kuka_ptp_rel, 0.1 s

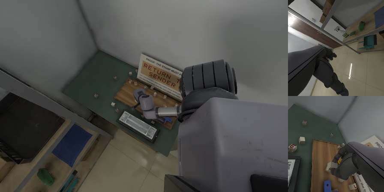R joints -31 10 99 -33 -54 82, 257 -412 883, 3 -3 -100, 52 -85 4, 5, tips 14 32 124, 22 60 126, 5 45 63, -12 42 55, -28 40 51. L joints -34 4 123 146 57 -149, 276 281 932, -1 34 -94, -92 -37 -12, 96, tips 15 12 123, 26 -105 124, 5 -106 125, -16 -106 122, -40 -102 103. Torso joints 661. Base. Head -83 66. Camera 167 -59 1751, 5 -40 -91, -99 -12 0

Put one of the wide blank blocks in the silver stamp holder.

R: PTP_REL {A1 -2.09, A2 -0.47, A3 1.36, A4 0.92, A5 4.59, A6 -6.27}
R: GRIP(0.0)
